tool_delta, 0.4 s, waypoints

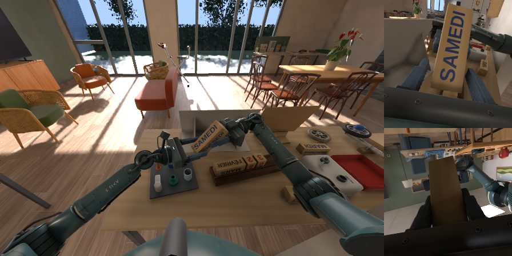R 72 345 376, -92 16 -36, 38 8 -92, 48. L 30 369 362, 92 7 39, 38 9 -92, 68. Base. Camera 585, 0 61 79, 100 0 0

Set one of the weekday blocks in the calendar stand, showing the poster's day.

R478524506497486493491 L497461446487498490500 B500500500
